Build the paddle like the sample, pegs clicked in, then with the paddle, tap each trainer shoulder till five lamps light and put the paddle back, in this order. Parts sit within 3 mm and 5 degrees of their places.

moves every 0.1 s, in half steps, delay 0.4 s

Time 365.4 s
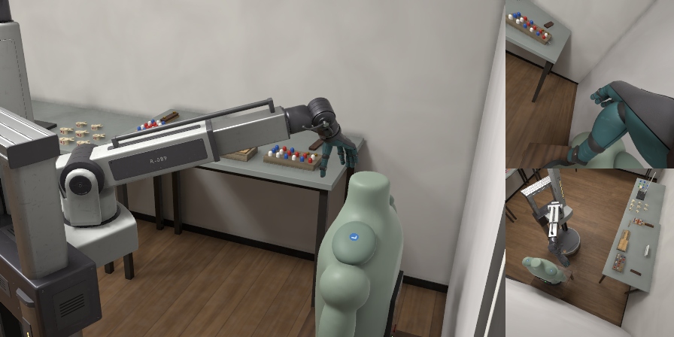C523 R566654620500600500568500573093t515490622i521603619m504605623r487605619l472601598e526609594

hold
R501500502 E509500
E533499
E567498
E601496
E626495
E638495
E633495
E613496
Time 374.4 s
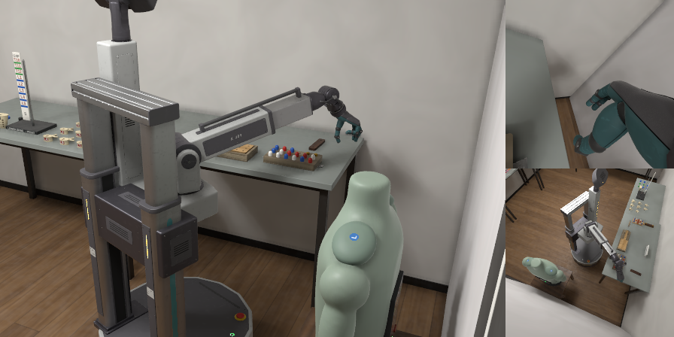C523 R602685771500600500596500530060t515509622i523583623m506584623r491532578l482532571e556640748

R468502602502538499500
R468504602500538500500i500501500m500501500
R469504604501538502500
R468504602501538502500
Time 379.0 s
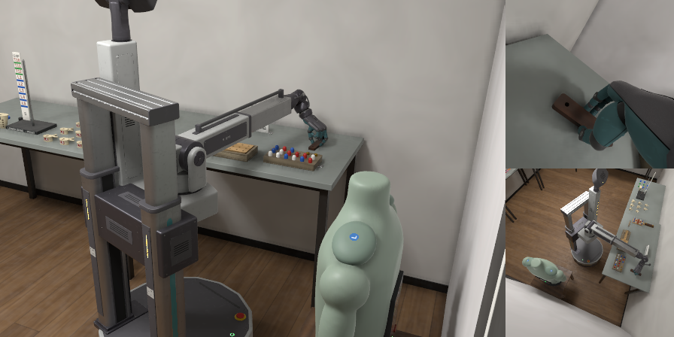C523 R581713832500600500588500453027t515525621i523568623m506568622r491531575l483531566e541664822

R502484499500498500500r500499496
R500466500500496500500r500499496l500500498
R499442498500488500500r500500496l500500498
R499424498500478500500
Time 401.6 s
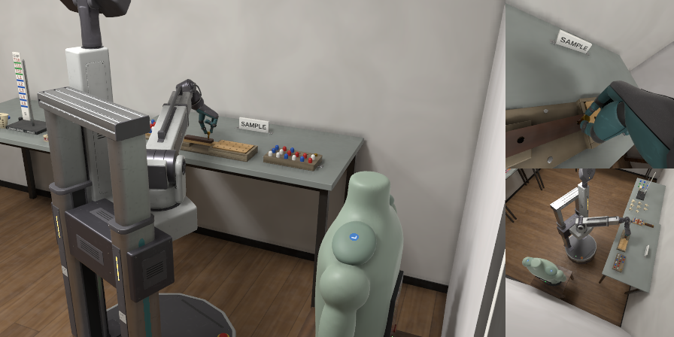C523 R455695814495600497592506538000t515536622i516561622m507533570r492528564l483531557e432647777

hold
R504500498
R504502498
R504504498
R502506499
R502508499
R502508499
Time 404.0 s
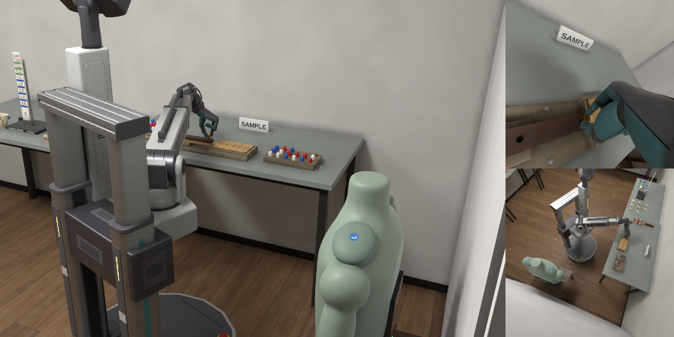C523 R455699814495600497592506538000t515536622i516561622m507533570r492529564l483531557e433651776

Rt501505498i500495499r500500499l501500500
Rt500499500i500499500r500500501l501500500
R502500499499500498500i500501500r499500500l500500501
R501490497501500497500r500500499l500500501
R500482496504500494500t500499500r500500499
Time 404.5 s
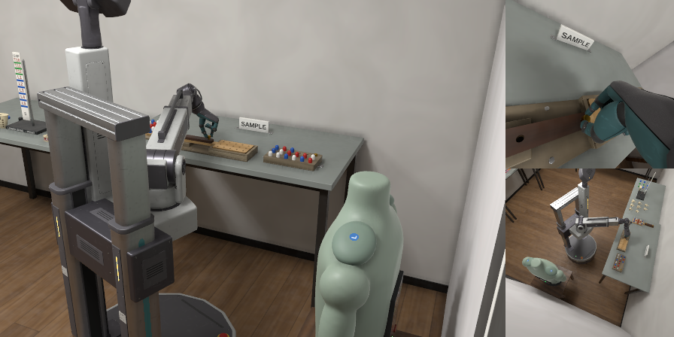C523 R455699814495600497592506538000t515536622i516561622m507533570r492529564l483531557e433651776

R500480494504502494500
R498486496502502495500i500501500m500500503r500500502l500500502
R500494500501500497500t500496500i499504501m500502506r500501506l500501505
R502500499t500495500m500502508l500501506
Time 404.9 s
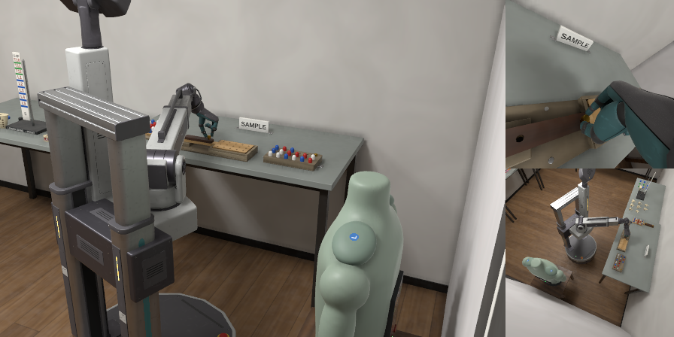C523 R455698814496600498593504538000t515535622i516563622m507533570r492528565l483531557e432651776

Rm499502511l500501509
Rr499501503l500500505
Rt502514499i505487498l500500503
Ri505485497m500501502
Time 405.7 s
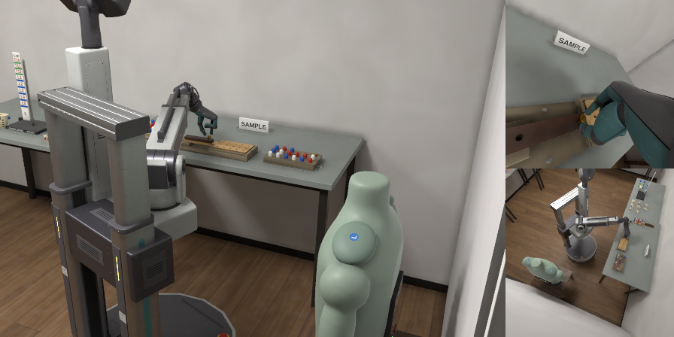C523 R455696813500600500593500537000t515536622i519560622m506535584r492530573l482532566e430650774

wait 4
R503504501
R503506501
R502508499
R502508499
R500510500
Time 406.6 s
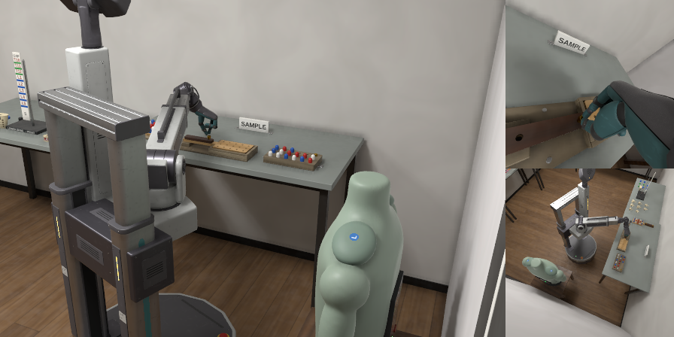C523 R455696813500600500593500537000t516541622i520553620m506536584r491530573l482532566e430650774

R501512502i501498499
R500516500i501496499
R500518500i501494498
R499520498t500503499i499492497
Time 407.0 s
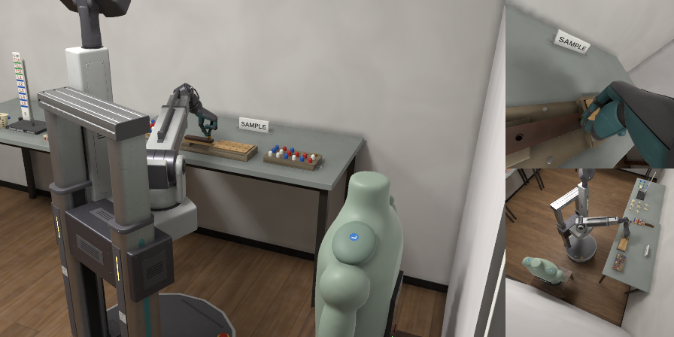C523 R455697813500600500593500537000t516541622i520553620m506536584r491530573l482532566e430651774

R499520498
R498518501
R500514500
Ri499497499
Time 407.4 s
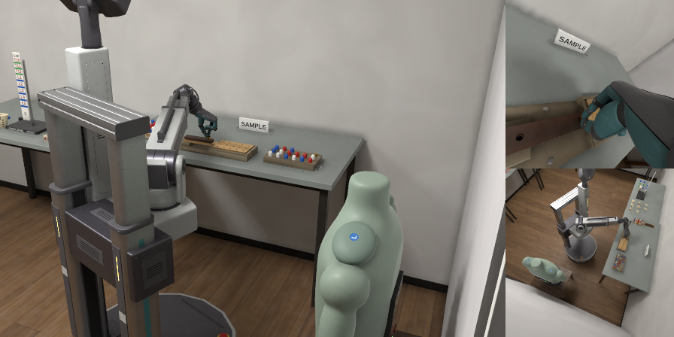C523 R455698813500600500593500537000t517540622i522551620m506536584r491530573l482532566e430652774

Ri499498500
Ri499500500
Ri500504501
Rt500503500i499506502m500500502r500501503l500501504
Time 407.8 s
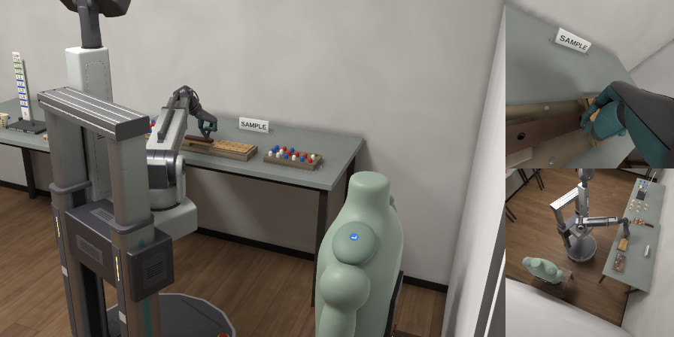C523 R454699813500600500593500537000t516539622i521548619m506536584r491530573l482532566e430653775

R502508499t499500500i497510503
R502504499t499496499i495515503r500501503l501501504
R504500500t500493499i495520503r500500502l501500502
R506492500t500490500i492525503
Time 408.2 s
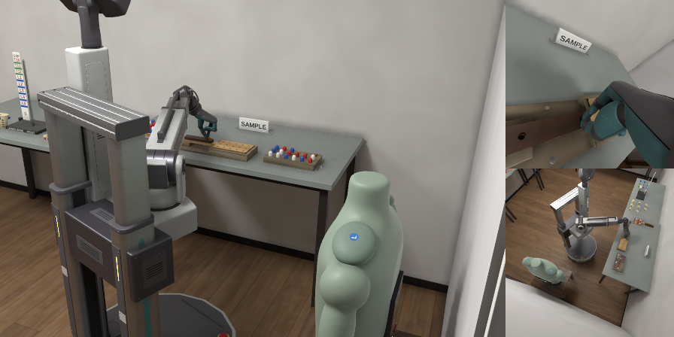C523 R454699813500600501593500537000t516539622i520549619m506536585r491530574l482532567e430653774

R512474497t500490500i494521500
R524458495i499504500
R557468485i501496500
R590486478i501493500
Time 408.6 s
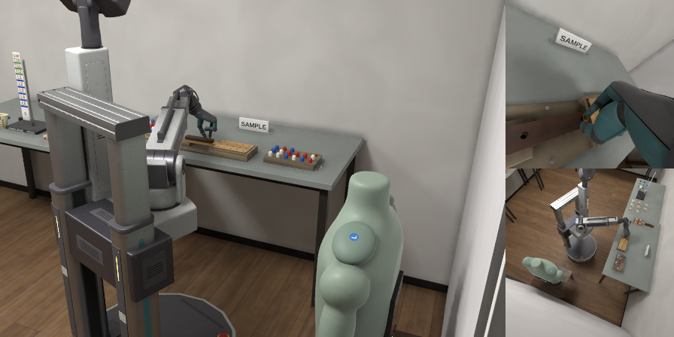C523 R454699813500600500593500537002t515534622i515565623m506536586r492531578l482532570e430653775

R610498472m500500501
R613502471
R613502471
R613502471
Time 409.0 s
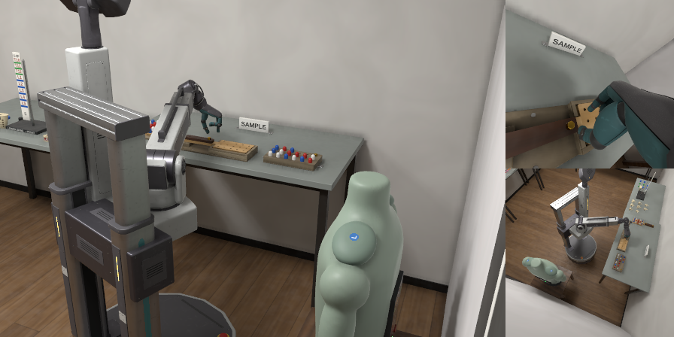C523 R462693811500600500593500537014t515526622i514573623m506536586r492531578l482532571e434647774

R613502471
R613504471
R611502471
R613502471
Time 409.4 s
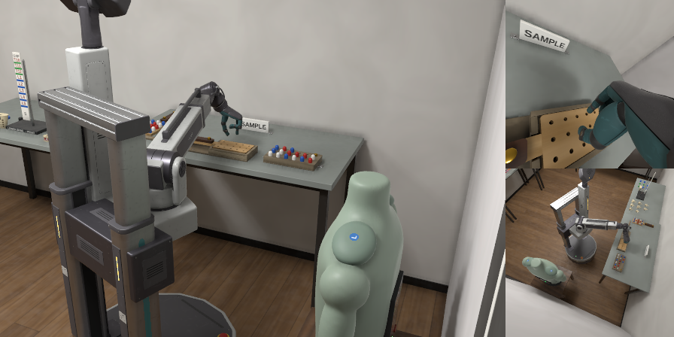C523 R485693805499600500593501537013t515525622i515570623m506536587r492531578l482532571e453647768

R613502471
R613504471
R611504471
R611502471
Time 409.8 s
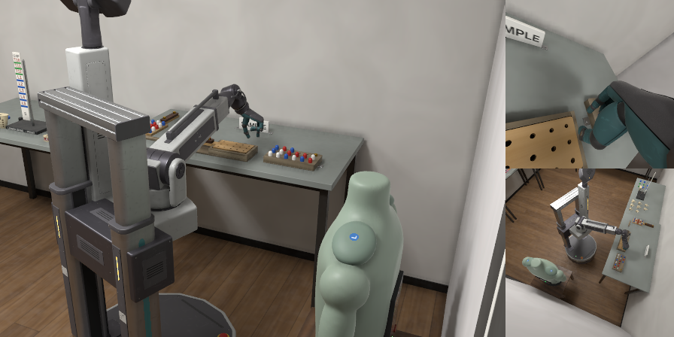C523 R511694799499600500593501538013t515525622i515570623m506536587r492531578l482532571e477648763

R613502471
R613502471
R613502471
R611502469
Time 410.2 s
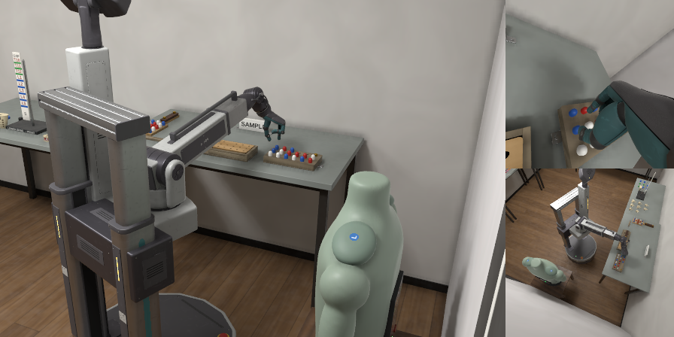C523 R531694793499600500593501538013t515525622i515570623m506536587r492531578l482532571e492648760

R607502471
R600506474
R572522481
R545540488
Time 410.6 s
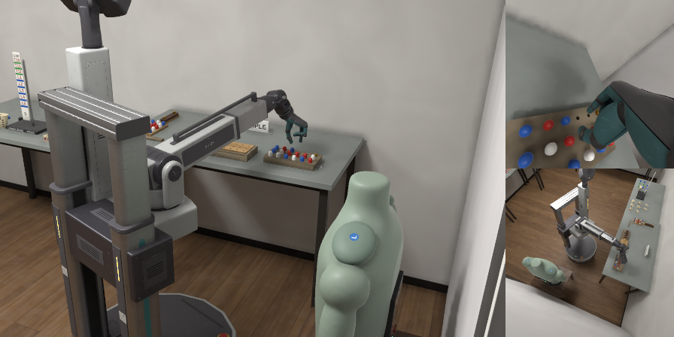C523 R555695787499600500593501537013t515525622i515570623m506536587r492531578l482532571e512648756

R517548495
R506546498
R500536500
R500522500
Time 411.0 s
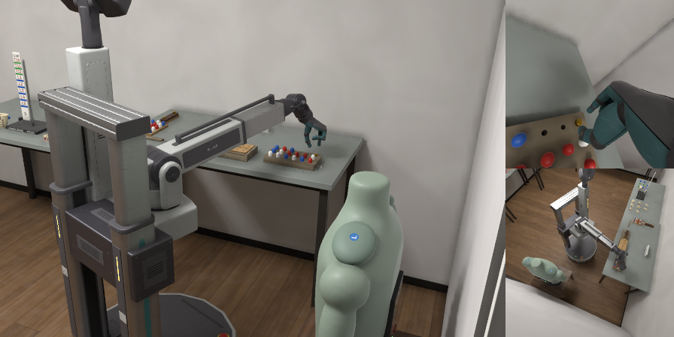C523 R573699783499600500593501537013t515525622i515570623m506536587r492531578l482532571e531652752

R500510500
hold
hold
hold
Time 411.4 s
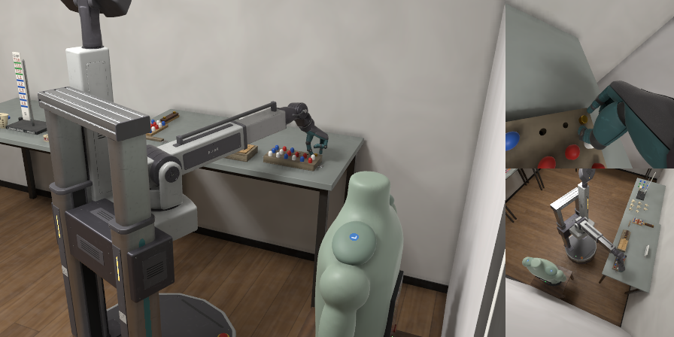C523 R574706782499600500593501537013t515525622i515570623m506536587r492531578l482532571e531657752

hold
R499502503
hold
Rt501499501
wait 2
Rt501501500i500499500
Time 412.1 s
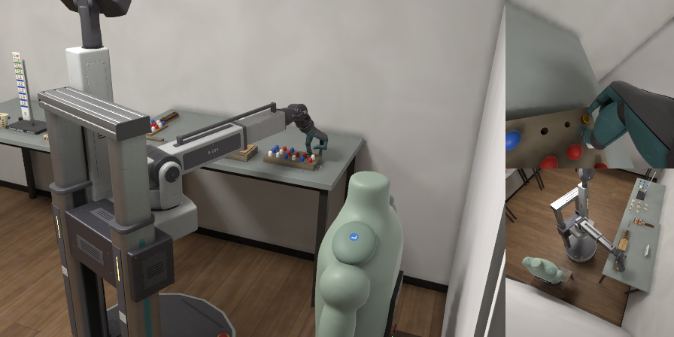C523 R573707783500600500593500537012t514526622i515570623m506536587r492531578l482532571e531658752

R501500502t501505500i501495500
Rt501508500i501492499
Rt500505500i501490499
Rt500505500i500498500
Rt500504500
Rt500504500i500499500
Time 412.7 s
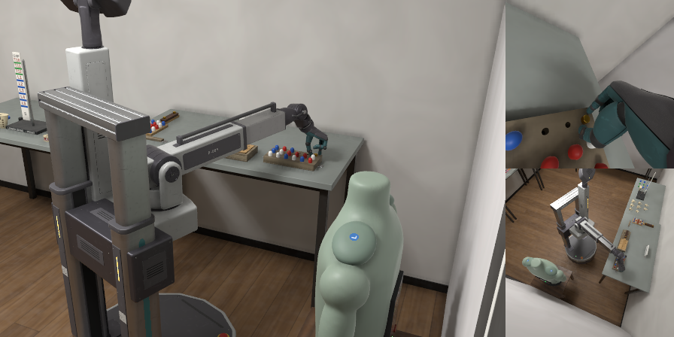C523 R573707783499600500593501537008t515529622i515567623m506536587r492531578l482532571e531658752

Rt500502499i500497500
Rt500506497i501492498m500499497r500500497l501500498
R502500499t501510495i502488497m500498496r500499496l501499496
R500486500t501511496m500498496r500499496l502499496
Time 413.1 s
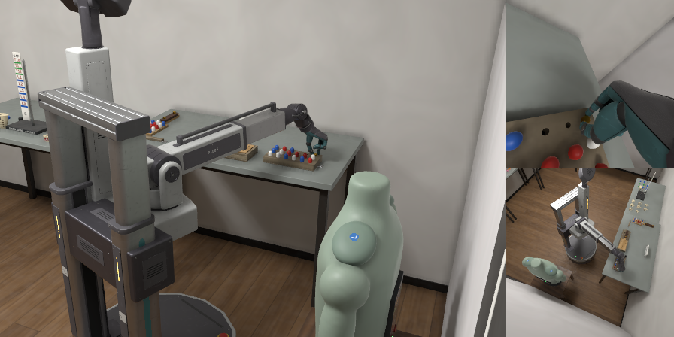C523 R573706783500600500593501537000t515534622i516563622m506536587r492531578l482532571e531658752

R500468500m500498496r500499496l502499496
R500456500m500498496r500499496l502500496
R498448501m501499496r500499496l501499496
R483440505m501499496r500499496l501499496
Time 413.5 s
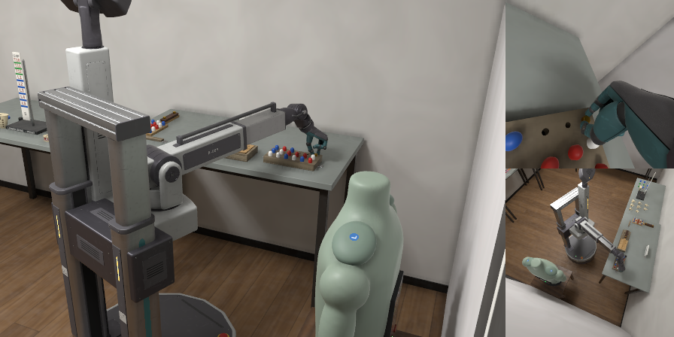C523 R573706783500600500593501537000t515535621i516560622m506535584r492531576l482531568e531658752

R461440512m500499496r500499496l501500496
R430460520m500499496r500499496
R408484529m500499496r500499496
R396498532500500500500m500500496r500500496l500500498
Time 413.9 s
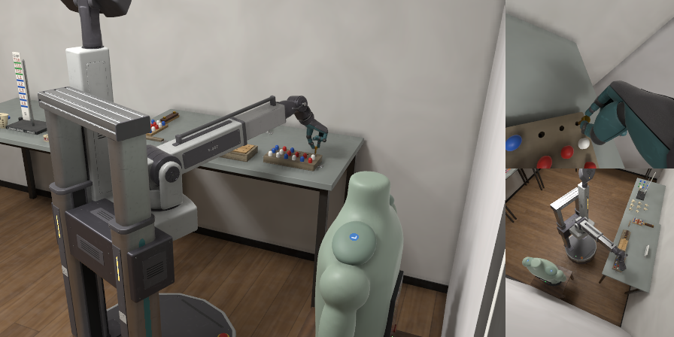C523 R573697783500600500593501537000t515535621i516560622m507533579r492529571l484530562e531651752

R396500532
R396500530
R396500532t502510496m500501498r500500497l500501500
R396500532
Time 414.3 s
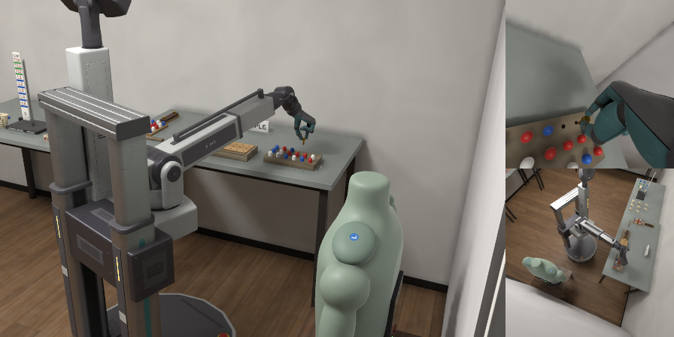C523 R557690788500600500593500537000t515535621i516560622m507531574r492528567l484530558e519644755

R396500532
R398500531
R398500531
R396500532
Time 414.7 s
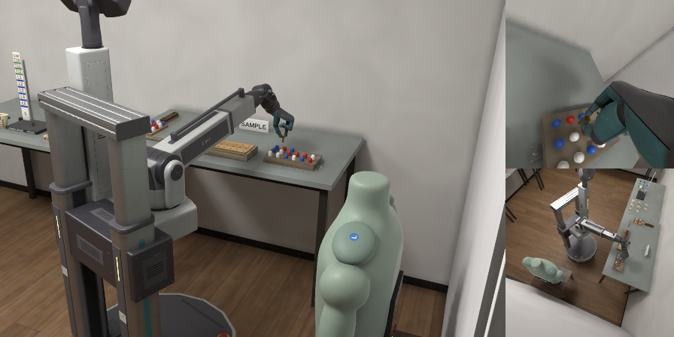C523 R535690794500600500593500537000t515535621i516560622m507532571r492528565l483531557e499645759

R396500530
R396502530
R398502531
R398500531
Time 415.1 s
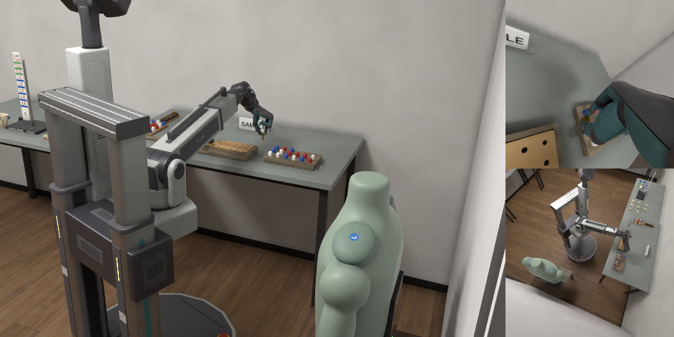C523 R513690801501600500593500537000t516535621i516561622m507533571r492528564l483531556e481645764

R398500531
R398500531
R398500531
R398500531
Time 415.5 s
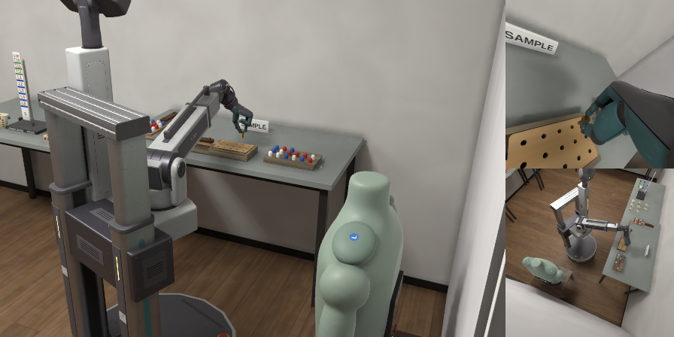C523 R491690807501600500593499537000t516535621i516561622m507533571r492528564l483531556e462645769

R398500531
R396500532
R397498529
R400498530
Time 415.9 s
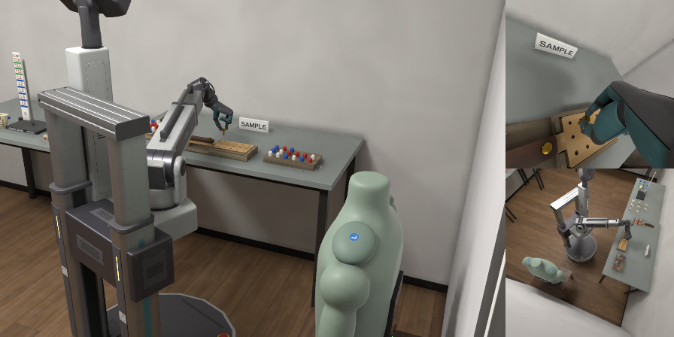C523 R467690814501600500593499537000t516535621i516561622m507533571r492528564l483531556e440645776

R404500529
R423508523
R449516517t500509497i501489497m500500499
R475518508
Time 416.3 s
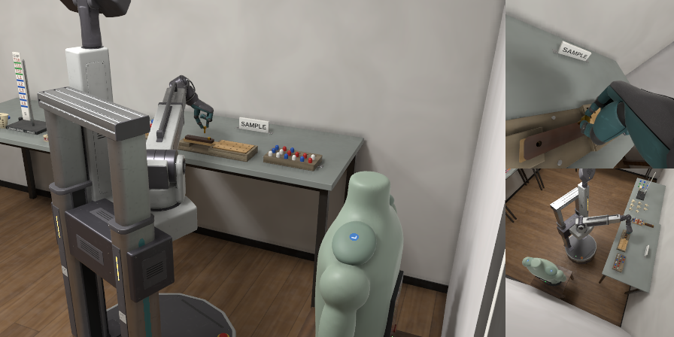C523 R448690820501600500593499537000t516535621i516561622m507533571r492528564l483531556e426645781

R493516503t500505498i501493498
R503510501t500503499i500496499m500500502r499501499l501500502
R504504500m500500504r499501501l501500504
Rm500500504r499501502
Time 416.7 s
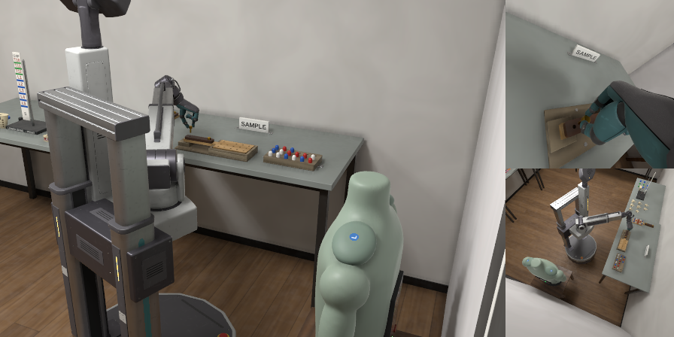C523 R433692824501600500593499537000t516535621i516560622m507533570r492528564l483531556e412646786

Rm500500503l500500504
hold
Rm500500502r500500501
hold
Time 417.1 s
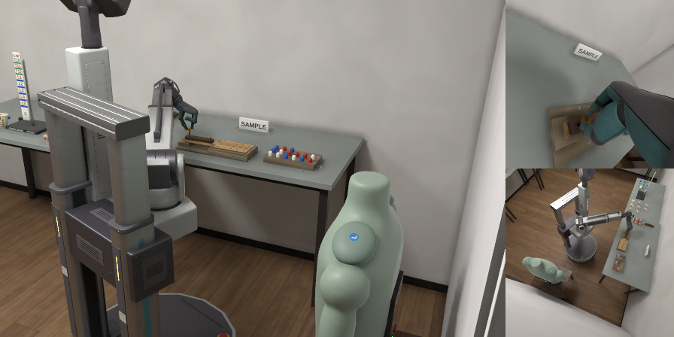C523 R432694824500600500593500537000t515534621i516561622m507533573r492529566l483531558e411648786

R504498500
hold
hold
hold
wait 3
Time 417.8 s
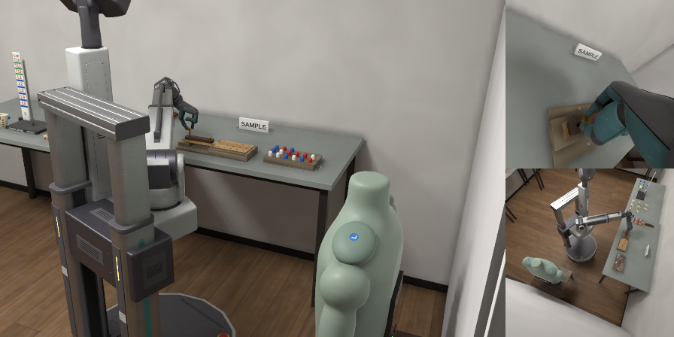C523 R433694824500600500593500537000t515534621i516561622m507533576r492529569l483531561e411648786

R501504497
R500508496
R501508497
R502506499
R502508499
R504508498
R504506500
R503502501
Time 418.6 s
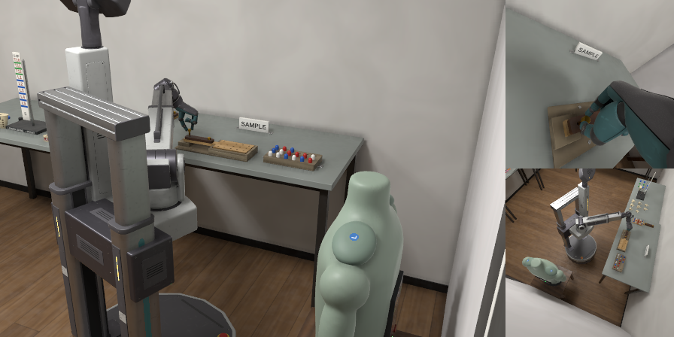C523 R432695824500600500593500537000t515534621i516561622m507533576r492529569l483531561e411649785

hold
hold
R504502498
R504506498
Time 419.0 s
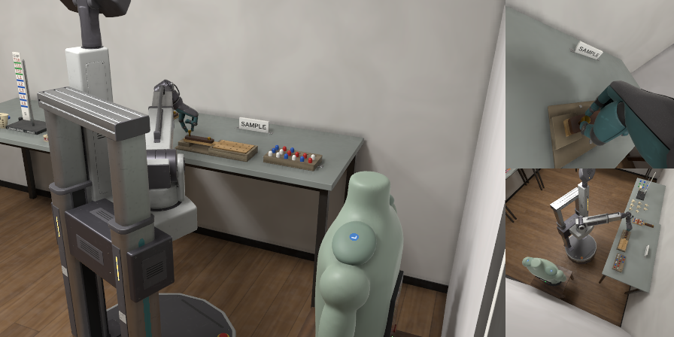C523 R433696824500600500593500537000t515534621i516561622m507533576r492529569l483531561e411650785

R503508501
R503506501
R502506499
R502508499t501505499i501495499r500500498l501500501
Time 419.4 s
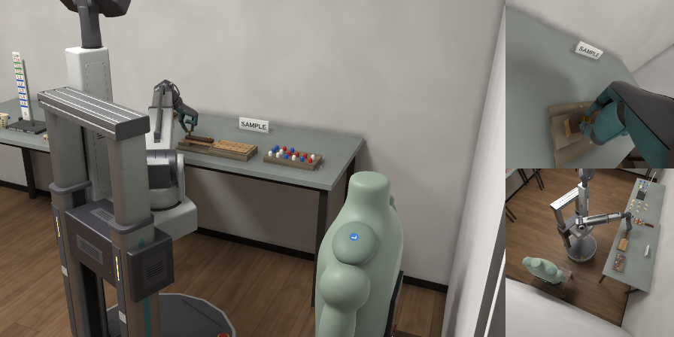C523 R432697824500600500593500537000t515534621i516561622m507533576r492529569l483531561e411650785

R503510501t501506499i501493499m500500499r500500497l501500500
R503508501t501507498i501492498m500500497r500500496l501500499
R502508499t501508498i501491498m500500496l501500498
R502508499t501510497i501490498m500500496r500500496l501500498
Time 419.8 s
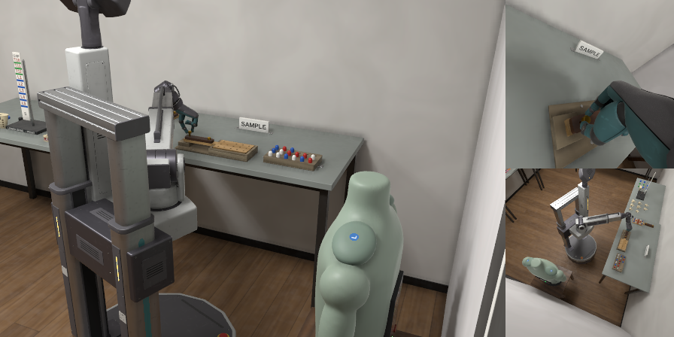C523 R433698824500600500593500537000t515534621i516561622m507533576r492529569l483531561e411651785

Ri502489497m500500497r500500496
Rl500500499
Rt502510496
hold
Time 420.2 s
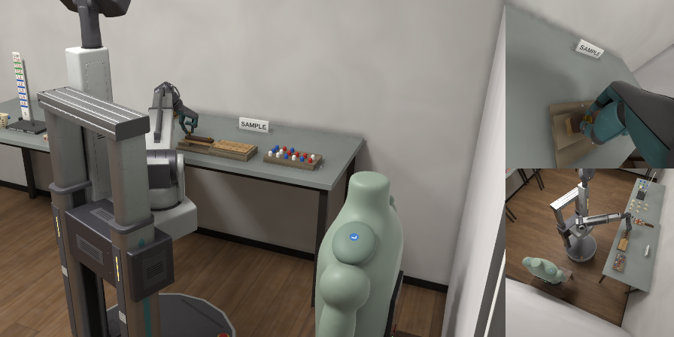C523 R432699824500600500593500537000t515535622i516560622m507533573r492529567l483531559e411652785

Rt501508497i501492498
Rt500503499i500497499r499500500
Rt499500500i500501500r500500501
Rt500499500
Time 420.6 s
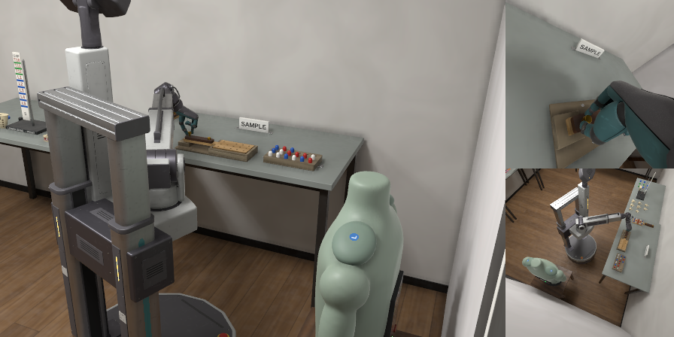C523 R432699824500600500593500537000t516535622i517560622m507533571r492529564l483531557e411653785

Rt500499500
R501492497t500499500i500501500r500500499
R502484495t500497500i499502500
R501480493i499502500
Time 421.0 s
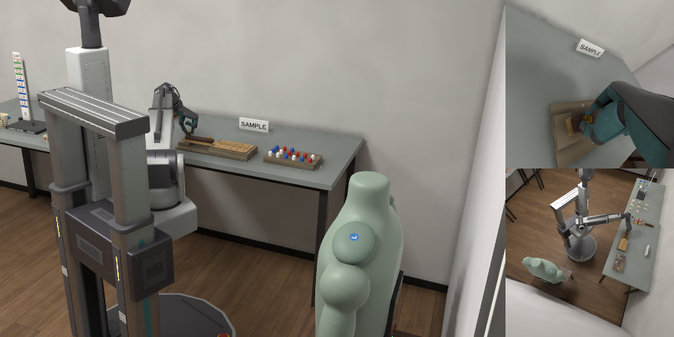C523 R432699824500600500593500537000t515534621i516561622m507533571r492529565l483531557e411653785

R501484493
R500490496m500500503r500500503l500500502
Ri500501500m500501510r500499506l500501509
Ri500502501m500501506r499501509l500500506
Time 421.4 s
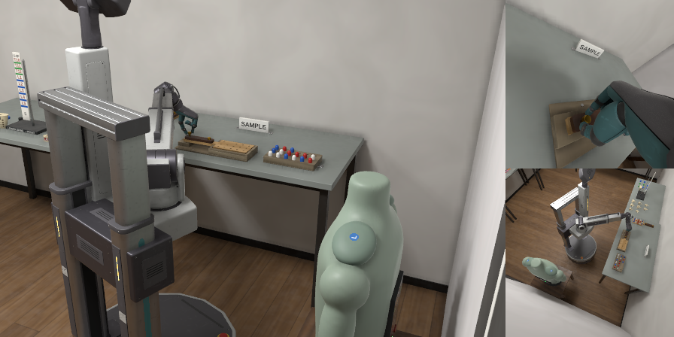C523 R432698823500600500593500537001t515532622i516563622m507533571r492529565l483531557e411651785

R503500501m499503510r499502507l500500506
Rt501507501i504495500m499501502r499500502l500501504
Rt502513499i505486497m500500501
hold
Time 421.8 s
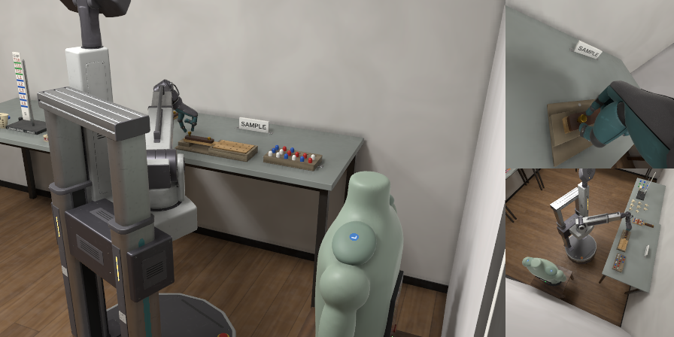C523 R432696822500600500593500537003t515530621i516564622m507533575r493529568l482531560e411650784

hold
hold
hold
hold
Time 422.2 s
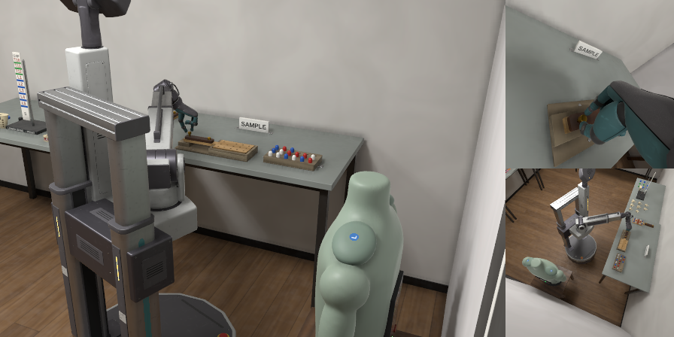C523 R432696822500600500593500537000t516536622i519559622m506534581r491529574l482531566e411650784

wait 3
R502504499
R502508499
R503508501
R503510501i501498499
R503514501i501495499
R502514499i500491497
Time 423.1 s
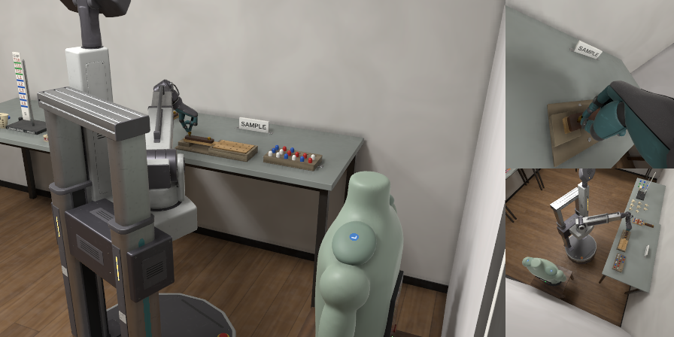C523 R432696822500600500593500537000t517541621i521553620m507534580r491529574l482532566e411650784

R500516500i499491497
R499520498i498491496
R499522498i498495498
R499522498i498499499
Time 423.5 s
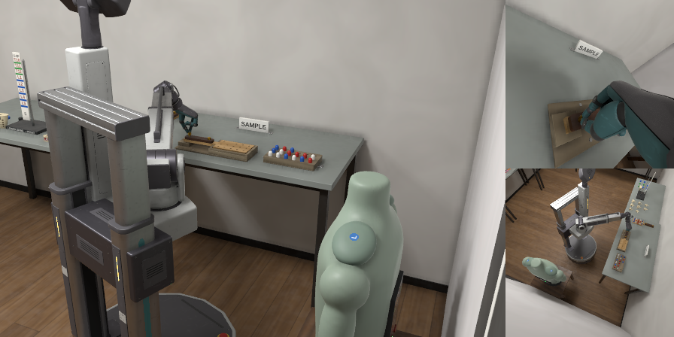C523 R432697823500600500593500537000t517541621i522552620m507534580r491529574l482532566e411651784

R497518499t501507498i498500499
R499514498t501505499i499500500
Ri501499500
Rt501504499i503498500
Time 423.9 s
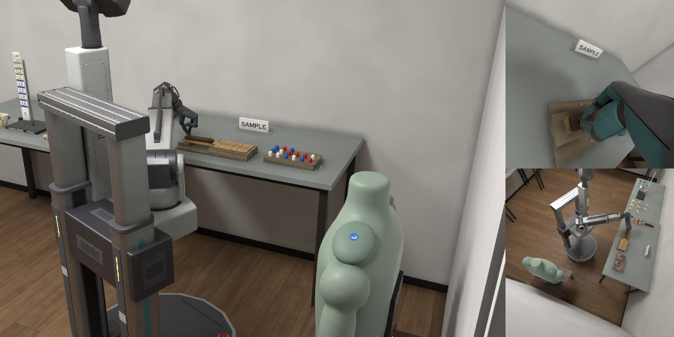C523 R432699823501600501593499537000t516539622i521550619m507534580r491529574l482532566e411652784

Rt501507497
Rt500509496i503501500
Rt500511495i504504501
Rt498499501i500506502m500501503r500501502l500501504
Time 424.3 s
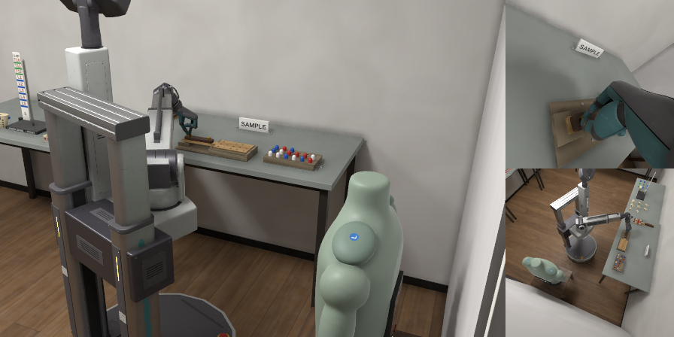C523 R432699823501600501593499537000t516541622i519552620m507534580r491529574l482532566e411653784

R501510502t497494501i492507501
R501506502t498491501i490512502r500501502
R504500498t499488500i490515501m500501503r500501502
R507492497t499487500i490520501m499501504r500501501
